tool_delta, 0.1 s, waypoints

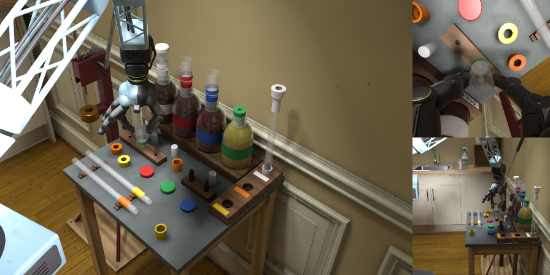R -195 839 1071, -4 100 0, -100 -4 -2, 30, tips 0 -28 175, 30 116 164, 0 26 177, -30 115 164. Camera 935, 1 63 77, 100 -1 0

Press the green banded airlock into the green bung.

R501499478500499501485t500532485i500492505m500452474r500492505
